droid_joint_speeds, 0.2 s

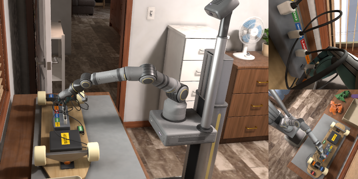R joints -25 54 -48 68 16 28 -17, 678 -99 91, 3 -54 -84, 100 3 1, 3, tips 12 28 104, 13 50 105, 5 38 53. Torso joints 461. Base. Camera 768 1495 842, -27 -88 -38, -96 26 8

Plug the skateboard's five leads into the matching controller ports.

[0.01, 0.01, 0.01, 0.00, 0.00, -0.01, 0.00, 1.00, 0.000, 0.000, 0.000, 0.000, 0.000, 0.000, 0.000, 0.000, 0.000, 0.000, 0.000, 0.000, 0.00]
